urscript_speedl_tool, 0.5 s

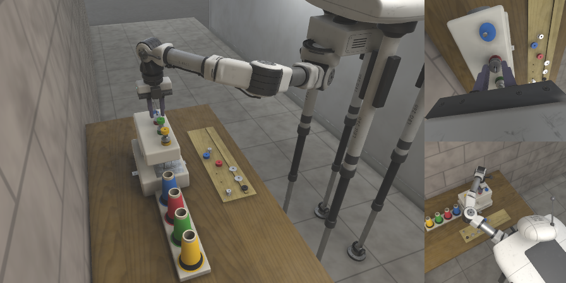R -191 552 942, 0 100 0, 94 0 33, 27. Base. Camera 775, 0 58 81, 100 0 0

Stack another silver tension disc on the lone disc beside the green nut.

speedl(in_tool([0.000, 0.000, 0.023, 0.00, 0.00, 0.00]), a=5)
rq_move(255)
set_base([0.000, 0.000, 0.000])
